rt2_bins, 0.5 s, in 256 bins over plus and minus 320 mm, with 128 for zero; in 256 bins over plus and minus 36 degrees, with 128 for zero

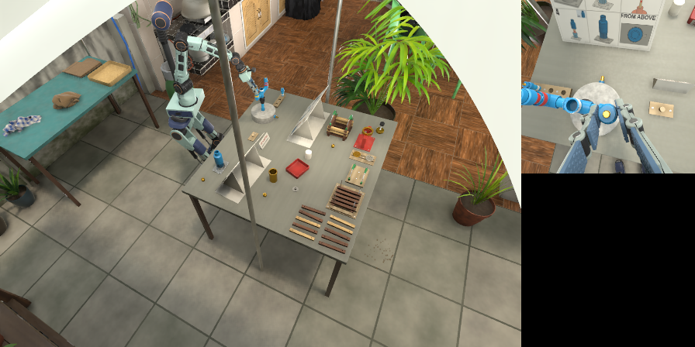R 560 53 302, 42 4 -91, 10 -99 1, 27. Base. Camera 993 -1713 1638, -16 60 -79, 98 17 -7

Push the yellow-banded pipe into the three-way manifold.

0 128 128 124 128 128 128 222 128 128 128
